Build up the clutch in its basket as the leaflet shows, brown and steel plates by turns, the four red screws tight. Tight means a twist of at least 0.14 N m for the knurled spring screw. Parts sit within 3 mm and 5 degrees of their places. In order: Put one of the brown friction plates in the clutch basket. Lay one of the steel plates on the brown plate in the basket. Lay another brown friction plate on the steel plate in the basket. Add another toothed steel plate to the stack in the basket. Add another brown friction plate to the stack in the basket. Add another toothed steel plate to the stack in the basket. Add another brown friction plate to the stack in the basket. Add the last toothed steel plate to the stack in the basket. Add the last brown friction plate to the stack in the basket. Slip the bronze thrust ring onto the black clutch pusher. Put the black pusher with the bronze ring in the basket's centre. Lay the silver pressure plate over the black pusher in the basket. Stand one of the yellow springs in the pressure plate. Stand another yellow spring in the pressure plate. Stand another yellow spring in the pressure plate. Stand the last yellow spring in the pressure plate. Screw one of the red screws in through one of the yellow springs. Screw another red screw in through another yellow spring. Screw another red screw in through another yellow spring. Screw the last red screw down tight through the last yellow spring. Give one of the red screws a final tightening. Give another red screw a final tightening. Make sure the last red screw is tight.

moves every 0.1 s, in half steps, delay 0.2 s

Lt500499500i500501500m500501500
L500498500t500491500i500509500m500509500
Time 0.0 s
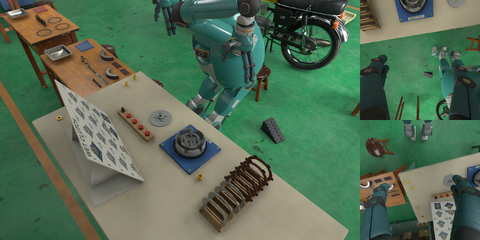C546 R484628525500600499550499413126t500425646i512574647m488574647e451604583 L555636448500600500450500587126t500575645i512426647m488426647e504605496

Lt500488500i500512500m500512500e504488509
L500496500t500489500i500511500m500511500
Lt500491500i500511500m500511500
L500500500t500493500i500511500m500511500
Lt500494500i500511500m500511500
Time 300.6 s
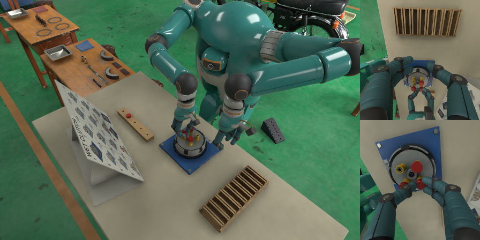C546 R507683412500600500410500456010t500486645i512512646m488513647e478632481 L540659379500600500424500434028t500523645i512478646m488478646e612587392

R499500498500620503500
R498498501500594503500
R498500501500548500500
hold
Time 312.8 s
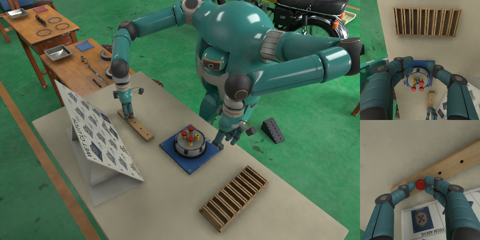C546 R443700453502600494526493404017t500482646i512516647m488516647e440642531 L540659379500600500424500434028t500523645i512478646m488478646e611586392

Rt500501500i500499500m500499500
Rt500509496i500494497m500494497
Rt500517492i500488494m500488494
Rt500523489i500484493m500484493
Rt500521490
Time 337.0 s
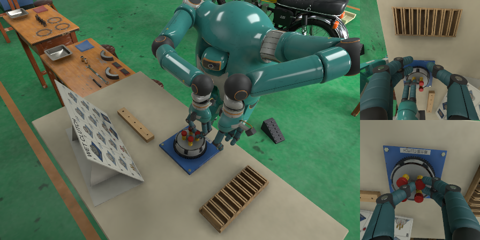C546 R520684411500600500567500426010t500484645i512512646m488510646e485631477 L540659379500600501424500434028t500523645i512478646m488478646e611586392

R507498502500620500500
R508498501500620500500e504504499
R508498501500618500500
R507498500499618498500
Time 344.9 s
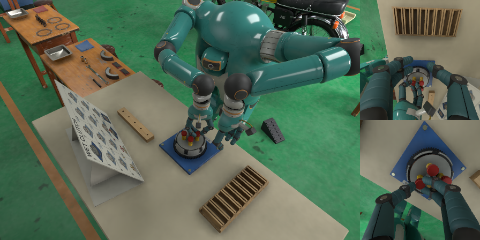C546 R520684412499600500403499522010t500484644i512513647m488509646e487637477 L540659379500600500424500434028t500523645i512478646m488478646e612587392

hold
R505496496500502500500
hold
hold
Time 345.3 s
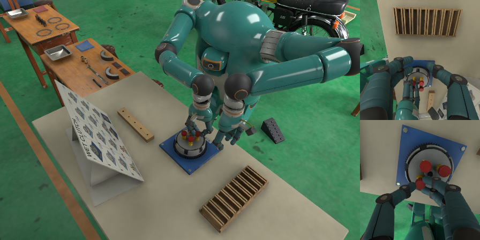C546 R520684412500600500415500552009t500484644i512513647m488509646e487639477 L540659379500600500424500434028t500523645i512478646m488478646e612587392

R503494498t500509496i500490496m500493497
R503490498t500499500i500499500m500499500
R503488498t500498500i500501500m500501500
R503486498499492498500t500497500i500502500m500502500
R503490498499450498500t500496500i500502499m500502499
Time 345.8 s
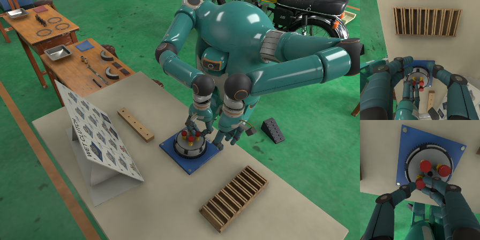C546 R520683412500600501415499552011t500483644i512514647m488510647e488639477 L540659379500600500424500434028t500523645i512478646m488478646e612587392

R502498499499406498500t500499500i500502499m500502499e493482500
R500500500500386500500t500502500
R500500500500382500500
R500502500502380499500m500501500
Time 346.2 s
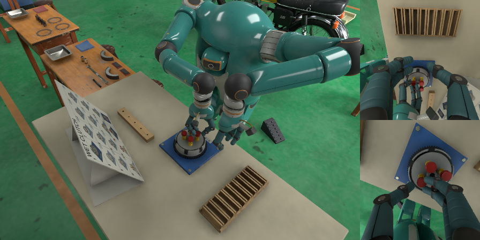C546 R521682412500600500402500520017t500480644i512517647m488512646e487636477 L540659379500600500424500434028t500523645i512478646m488478646e612586392

R500500500502380499500
R500500500500380500500
R500500500499380498500
R498500501500380497500e493486500
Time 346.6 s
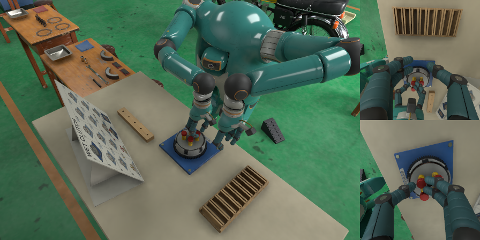C546 R521682412500600500422500438016t500483644i512518646m488514646e487634477 L540659379500600500424500434028t500523645i512478646m488478646e611586392

R498500501502380499500
R500500500500382500500
R500500500500382500500
R498498501500380500500
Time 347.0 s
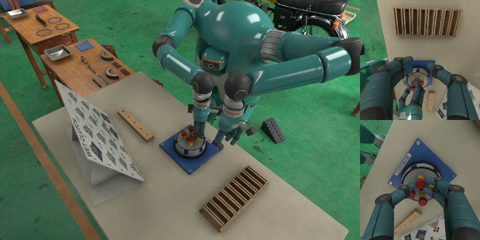C546 R521682412500600500499500400016t500483644i512518646m488514646e485632477 L540659379500600500424500434028t500523645i512478646m488478646e612586392

R498500501500380500500t500499500i500502500m500503500
R497500500502380499500t500498500m500505500e497488500
R499500498502382499500t500497501
R499500498500382500500m500503501
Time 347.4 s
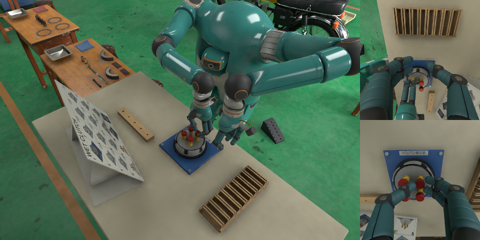C546 R521682412500600500576500436016t500483644i512518646m488514646e485631477 L540659379500600500424500434028t500523645i512478646m488478646e612586392

R500500500500380500500m500502501
R500502500500380500500
R500504497500380500500
R502508499500380500500e502494499
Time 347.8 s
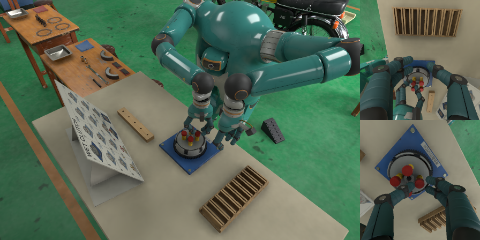C546 R520682412500600500598500518022t500480645i512520647m488519647e484629477 L540659379500600500424500434028t500523645i512478646m488478646e612586392

R502508499500388500500t500499500e502494499
R500506500500430500500e500496500
R500504500500474500500
hold
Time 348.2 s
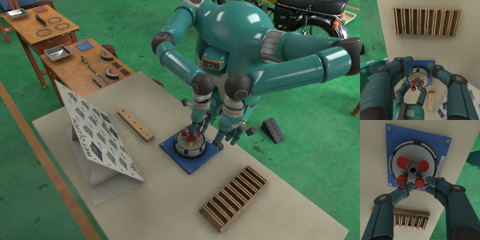C546 R521683411500600500551500586022t500480645i512520647m488519647e485628477 L540659379500600500424500434028t500523645i512478646m488478646e612586392

R500498500
Rt500504500i500496500m500495500
Ri500495500m500494500
Rt500504500
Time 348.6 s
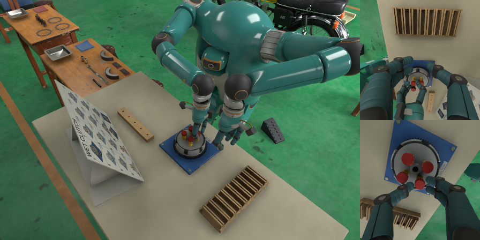C546 R521683411500600500540500591023t500479645i512520647m488519647e485628477 L540659379500600500424500434028t500523645i512478646m488478646e612586392

Rt500499500i500495500m500494500
Ri500495500m500494500
Ri500495500m500494500
Ri500500499m500494500
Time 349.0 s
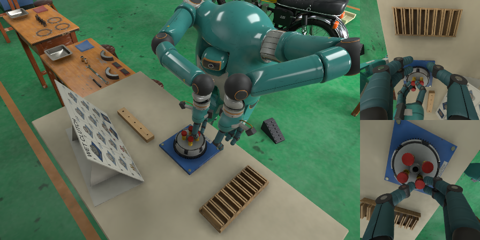C546 R520683411500600500541500591015t500482646i512515647m488514647e485628477 L540659379500600500424500434028t500523645i512478646m488478646e612586392

Rt500508497i500494497m500494497
Rt500516494i500489495m500489494
Rt500517494i500488496m500489494
R499500498500508500500t500514495i500489496
R500500500500548500500
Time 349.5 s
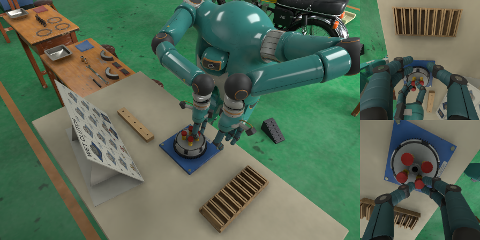C546 R521683412500600500541500591012t500482645i512512646m488509647e485628477 L540659379500600500424500434028t500523645i512478646m488478646e612586392

R500500500500592500500
R498500501500614500500
R500500503500620500500t500514494i500488495m500488494
R500500503500620500500t500516493i500486495m500486494e498502501
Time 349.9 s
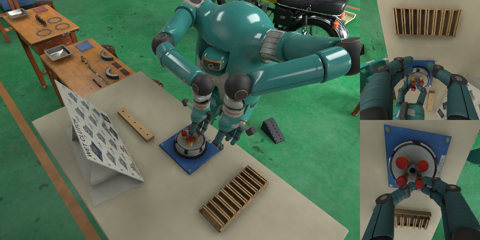C546 R520683411500600500569500572011t500483645i512512646m488509647e485629477 L540659379500600500424500434028t500523645i512478646m488478646e612586392

R501500504500620500500t500518492i500485494m500485493
R501500504500620500500t500520491i500485493
R502500503500620500500m500484492
R504500505500618500500e502504499
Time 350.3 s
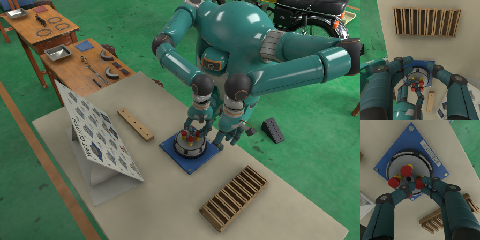C546 R520683411500600499600500493010t500483645i512512646m488509646e485630477 L540659379500600500424500434028t500523645i512478646m488478646e612586392

R504498505500618500500
R505498504500620500500
R506498505500620500500
R508498504500618500500e502506499
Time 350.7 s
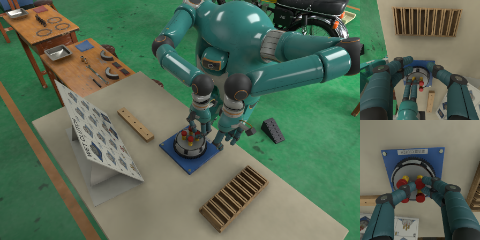C546 R520683411500600499558500418010t500483645i512512646m488509646e485631477 L540659379500600500424500434028t500523645i512478646m488478646e611586392

R507498502500618500500e502504499
R508498501499618498500
R508498501499618498500
R508498501499620498500
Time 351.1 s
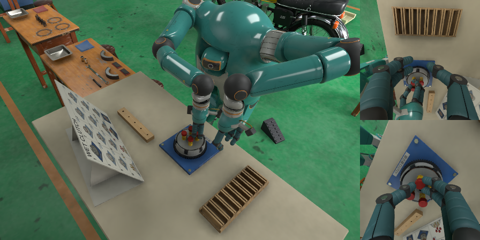C546 R520684412499600500474500404010t500484645i512512646m488509646e485633477 L540659379500600501424500434028t500523645i512478646m488478646e611587392

R509498498500620500500e509506498
R509498498500618500500e509504498
R508498497500618500500e507508500
R506498498499618498500e507512500
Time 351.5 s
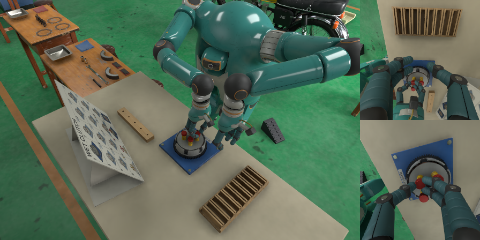C546 R520684412500600500409500459010t500484645i512512646m488510646e486636477 L540659379500600500424500434028t500523645i512478646m488478646e612586392

R505498496498610501500
R505498496498570501500
hold
R503498498499504498500
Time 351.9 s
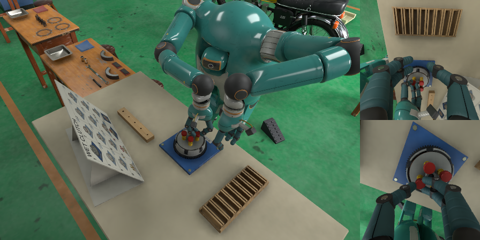C546 R520684412500600500409500542010t500484645i512513646m488510646e488638477 L540659379500600500424500434028t500523645i512478646m488478646e612586392

hold
R503498498500500500500
hold
hold
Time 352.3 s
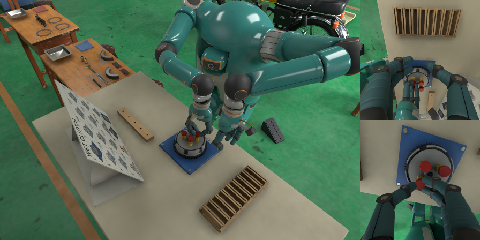C546 R520684412500600500415500552010t500484645i512513646m488510646e488639477 L540659379500600500424500434028t500523645i512478646m488478646e611586392

Rt500513494i500487495m500487494
Rt500505498i500496498m500496498
Rt500499500i500501500m500501500
Rt500498500i500502500m500502500
Rt500497500i500502500m500502500
hold
